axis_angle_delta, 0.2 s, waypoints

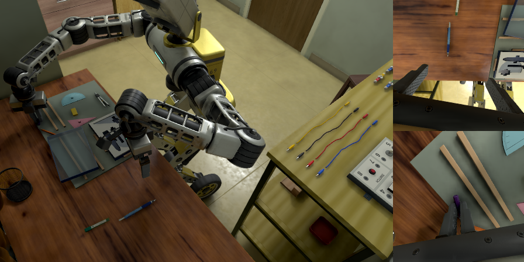R 579 -121 696, 0 0 -100, -98 19 0, 8. L 325 345 904, 0 0 -100, 0 -100 0, 110. Base. Camera 444 792 1586, -36 -53 -77, -88 47 9

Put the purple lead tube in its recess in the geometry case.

right position: 0.0 0.0 0.8; rotation: -0.37 -0.93 0.06 0.3; gripper: 0.0
left position: -0.1 0.0 0.0
base: 0.0 0.0 0.0
